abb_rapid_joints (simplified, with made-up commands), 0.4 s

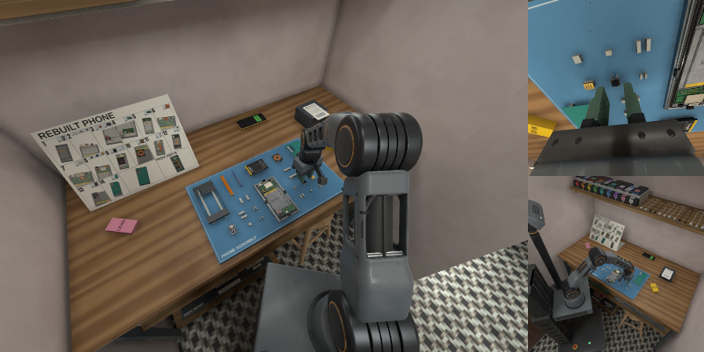R joints -13 38 99 0 43 -27, 525 107 53, 0 0 -100, -65 76 0, 26. Torso joints 526. Base. Head 10 53. Camera 14 179 696, 60 10 -80, 17 -99 0
MoveAbsJ [-13.0,38.2,99.2,-0.1,42.5,-27.3], v10, fine, tool0;
g_MoveTo 25.9;
Set_torso [525.8];
Set_base [0.0,0.0,0.0];
Set_head [9.6,52.7];

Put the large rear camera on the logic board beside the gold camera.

MoveAbsJ [-13.1,39.2,99.2,-0.2,41.4,-27.3], v30, fine, tool0;
